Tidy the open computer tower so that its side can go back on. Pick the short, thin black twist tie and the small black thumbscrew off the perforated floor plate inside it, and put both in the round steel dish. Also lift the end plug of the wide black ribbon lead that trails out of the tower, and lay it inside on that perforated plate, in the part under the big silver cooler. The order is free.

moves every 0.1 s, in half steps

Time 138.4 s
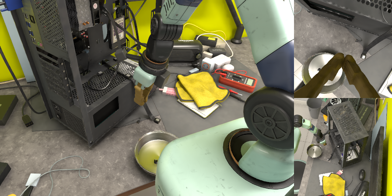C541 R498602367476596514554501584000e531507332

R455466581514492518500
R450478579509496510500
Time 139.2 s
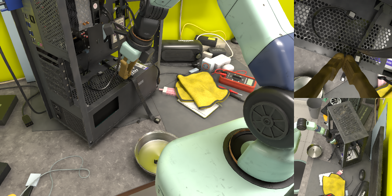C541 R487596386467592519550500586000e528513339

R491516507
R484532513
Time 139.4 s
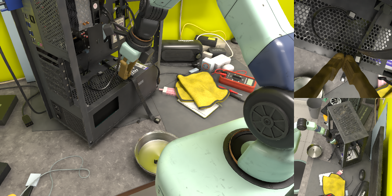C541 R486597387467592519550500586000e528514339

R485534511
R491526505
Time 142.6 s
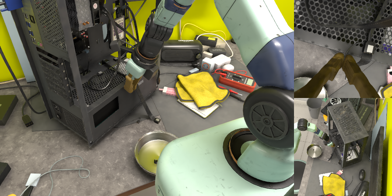C541 R491606383469592522556500583000e528515340

hold
R502498501
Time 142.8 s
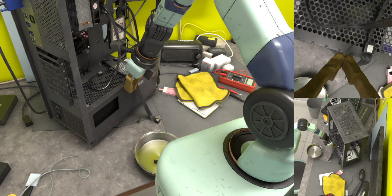C541 R491606383469592522556500583000e528515340

R509484495
R515468489
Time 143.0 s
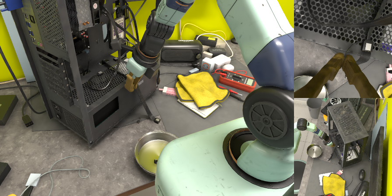C541 R492603382468592522556499583000e529514339

R524464482
R530472479
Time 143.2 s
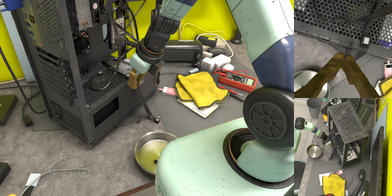C541 R494600380468592522556499583000e531510336

R520484486
hold
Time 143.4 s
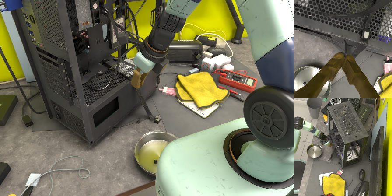C541 R496598379468592522556499583000e533508334

hold
hold
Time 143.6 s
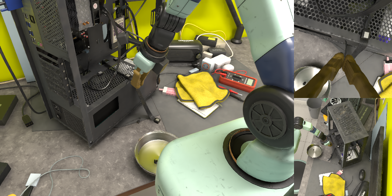C541 R496598379468592522556500583000e533508334

hold
hold
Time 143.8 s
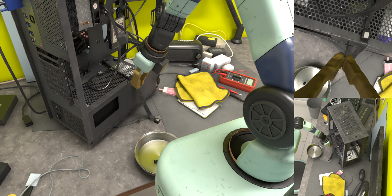C541 R496598379469592522556500583000e533508335

hold
hold
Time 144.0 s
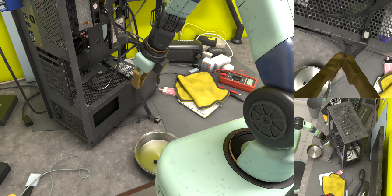C541 R496598379469592522556500583000e533508335

hold
hold
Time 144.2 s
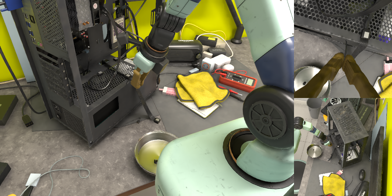C541 R496598379469592522556500583000e533508335

hold
hold
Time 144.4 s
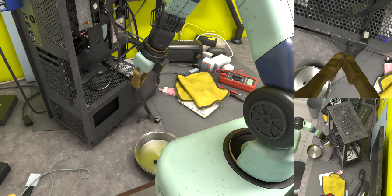C541 R496598379469592522556500583000e533508335

hold
hold
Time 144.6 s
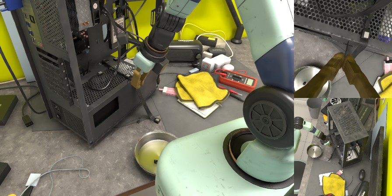C541 R496598379469592522556500583000e533508335

hold
hold
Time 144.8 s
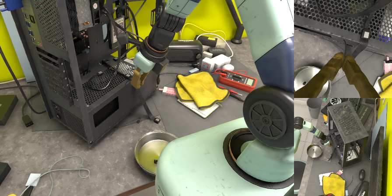C541 R496598379469592522556500583000e533508335

hold
hold
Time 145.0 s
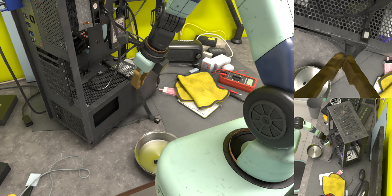C541 R496598379469592522556500583000e533508335

hold
hold
